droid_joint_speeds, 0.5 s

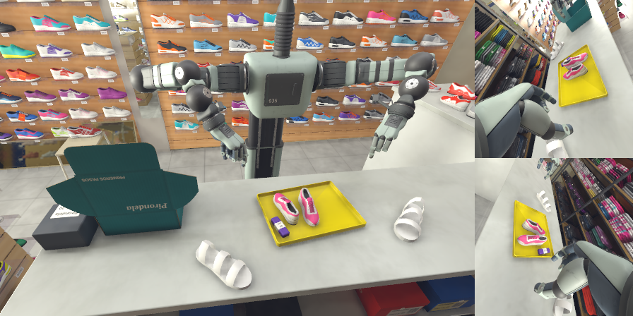R joints 111 73 89 125 64 -14 -80, 420 -214 183, -1 1 -100, 62 78 0, 33, tips 13 8 104, 13 71 106, 5 36 62, -8 34 55. L joints 114 73 87 125 65 -14 -80, 421 229 182, -1 0 -100, -65 76 0, 31, tips 13 -9 105, 12 -69 105, 5 -36 62, -9 -34 55. Torso joints 834. Base. Camera 956 -258 586, -80 8 -59, 10 99 -1

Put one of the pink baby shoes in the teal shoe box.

[0.00, -0.01, 0.00, 0.00, 0.00, 0.00, 0.01, 0.59, 0.000, 0.000, 0.000, 0.000, 0.000, 0.000, 0.000, 0.000, 0.000, 0.000, 0.000, 0.000, 0.00, 0.01, 0.00, -0.01, 0.00, 0.00, -0.01, 0.61, 0.000, 0.000, 0.000, 0.000, 0.000, 0.000, 0.000, 0.000, 0.000, 0.000, 0.000, 0.000, 0.000, 0.004, 0.033, 0.001]
